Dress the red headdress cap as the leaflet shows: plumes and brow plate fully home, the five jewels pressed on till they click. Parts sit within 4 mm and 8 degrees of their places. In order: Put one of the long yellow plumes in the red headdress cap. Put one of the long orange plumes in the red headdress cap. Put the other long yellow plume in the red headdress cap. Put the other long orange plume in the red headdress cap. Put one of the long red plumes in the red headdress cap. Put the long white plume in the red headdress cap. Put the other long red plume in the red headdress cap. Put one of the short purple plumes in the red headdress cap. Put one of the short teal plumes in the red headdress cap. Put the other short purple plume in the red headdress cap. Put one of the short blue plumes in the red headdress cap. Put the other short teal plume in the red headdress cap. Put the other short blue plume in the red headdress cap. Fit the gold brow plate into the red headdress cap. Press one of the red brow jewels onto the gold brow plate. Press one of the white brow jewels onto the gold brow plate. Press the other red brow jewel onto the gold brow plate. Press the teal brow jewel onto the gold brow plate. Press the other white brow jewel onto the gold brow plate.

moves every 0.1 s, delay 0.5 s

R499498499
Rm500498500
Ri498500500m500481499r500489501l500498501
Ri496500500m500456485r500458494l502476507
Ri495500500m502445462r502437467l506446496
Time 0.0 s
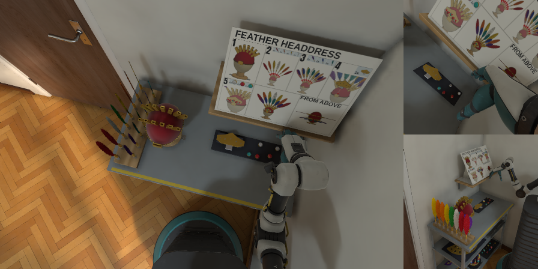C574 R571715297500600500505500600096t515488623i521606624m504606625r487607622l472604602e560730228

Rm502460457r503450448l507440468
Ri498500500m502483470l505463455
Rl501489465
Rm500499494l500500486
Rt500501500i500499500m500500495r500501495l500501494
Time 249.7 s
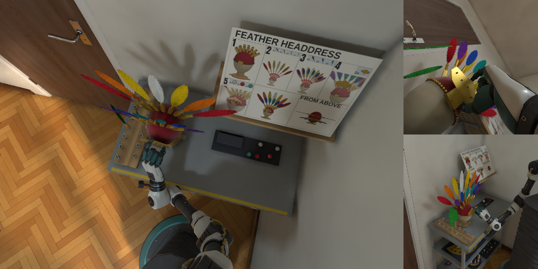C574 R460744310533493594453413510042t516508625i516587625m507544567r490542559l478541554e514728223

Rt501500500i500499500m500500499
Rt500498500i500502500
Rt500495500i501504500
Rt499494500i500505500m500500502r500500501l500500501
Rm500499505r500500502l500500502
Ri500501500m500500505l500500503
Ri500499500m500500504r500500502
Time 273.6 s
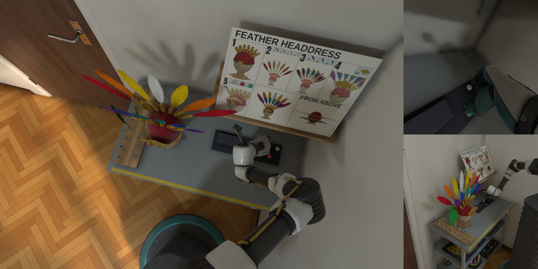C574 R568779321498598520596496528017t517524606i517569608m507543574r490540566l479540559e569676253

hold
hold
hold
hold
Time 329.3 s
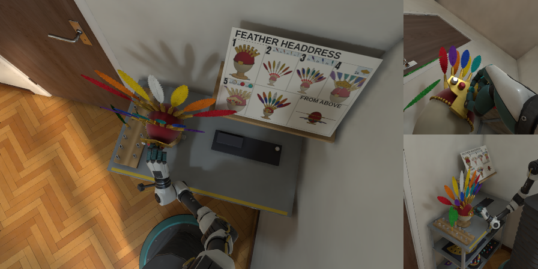C574 R458743312504496600478403497006t517531607i518560608m507545563r490541557l478541551e518727226

R502500513
R499500502500500500500
R499499501
hold
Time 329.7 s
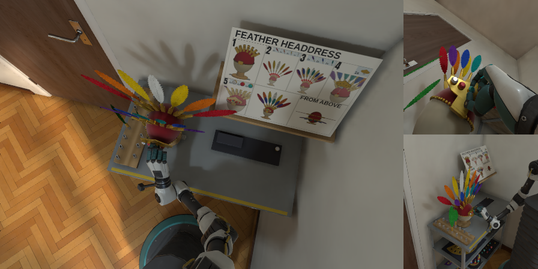C574 R459743312504497600478403498006t517532607i518561608m507545563r490543556l478542551e517727227

R500499502
hold
hold
R499499500500500500500
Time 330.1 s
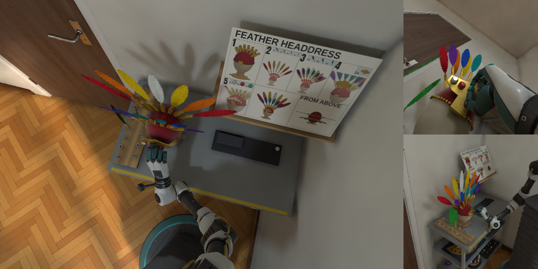C574 R459744312505498600478402499006t517532607i518561608m507545563r490543556l478542551e518727226

hold
hold
hold
R499499499
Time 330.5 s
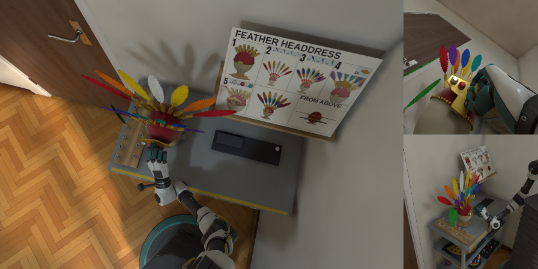C574 R459744312504497600478402498006t517532606i518561608m507545563r490543556l478542551e518727226

hold
hold
hold
Rt502516492i504483490
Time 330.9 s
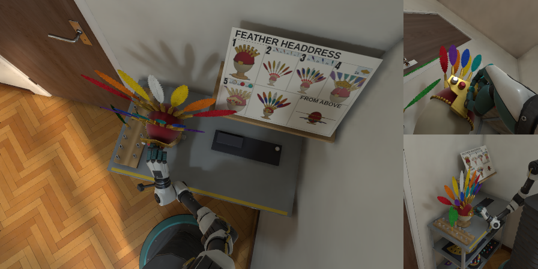C574 R459744312505498600478402499006t517532606i518561608m507545563r490543556l478542551e518727226

Rt501508496i502491496
Rt500499500i500500501
Rt500497501i500502500
Rt500495501i499504500
Rt499493500i499507499m500499503r500498502l500499502
Rt499493500i499506499m500499506r500499504l500499503
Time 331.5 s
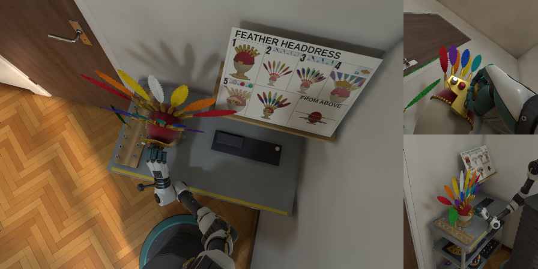C574 R458744312504498600478402499006t517532607i518561608m507545563r490543556l478542551e518727226

Rt500494500i500503499r500497504l501498505
Rt500496500m500500506r500499505l500499503
R499498500m500500506r500500504l501498503
R499498498501500499500t500497500i500499500r500500505l501499504
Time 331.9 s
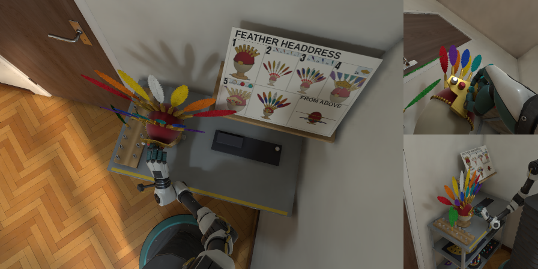C574 R458744311504498600478402499012t517528607i517565609m507545563r490543556l478542551e518727226

Rt500503500i500495500
Rt500504500
Ri501495500
Rt500504500i500495500
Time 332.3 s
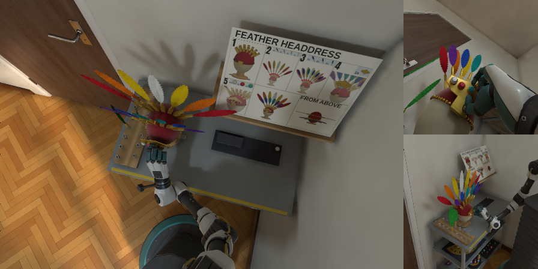C574 R458744311504498600478402499018t517523606i517569608m507544571r490541562l478540556e518727226

R499498499i500495500
Rt500504500i500495500
Rt500504500i500500499
Rt500499500i500499499
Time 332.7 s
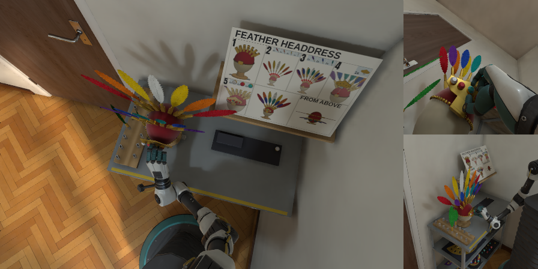C574 R458744311504497600477403498013t517526606i518563608m507544574r490540566l479539559e518727226

Rt501506497i502492496m500500499r500500499l500500499
Rt502512494i503486493m500500497r500500497l500500497
Rt502516493i503484491
Ri502484490m500500497r500500497l501501497
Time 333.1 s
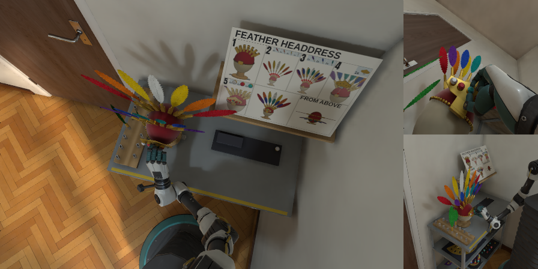C574 R458743311504497600477403498007t517530607i518561608m507544574r490540566l479539559e518727226

Rt502517491i502482489m500500497r500500497l501501498
Rm500500497l501501498
Rm500500497r500500497l500500498
hold
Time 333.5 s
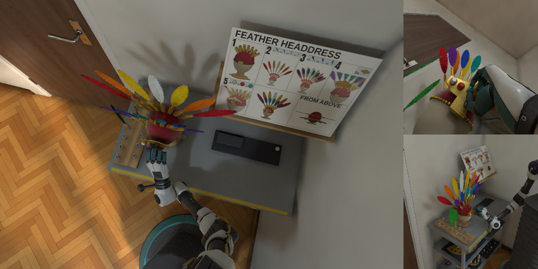C574 R458743311504497600478403498006t517531607i520560608m507544571r490540563l479539557e518727226

Rm500500497r500501497l500500498
hold
R499499499500500501500m500500497l500501498
R499499500m500501498r499501499
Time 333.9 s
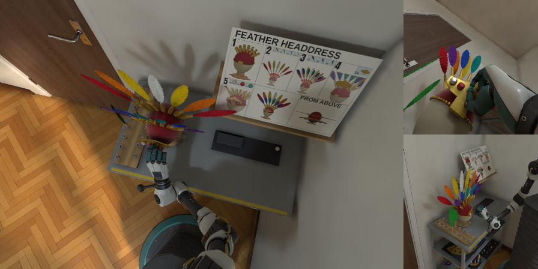C574 R458743311504497600477403498006t517531607i518560609m507544567r490540560l479540554e518727226

R500499502
R500499503
R501500504i504482489r500501499l500501499
R501500506
R501500507
